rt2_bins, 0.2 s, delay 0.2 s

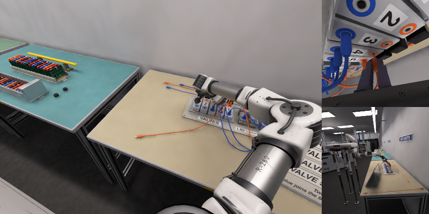R 927 -39 80, 53 -52 -67, 70 71 0, 10. Base. Camera 246 33 592, 67 29 -69, 39 -92 0

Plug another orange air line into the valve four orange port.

0 128 128 127 128 128 128 254 128 128 128
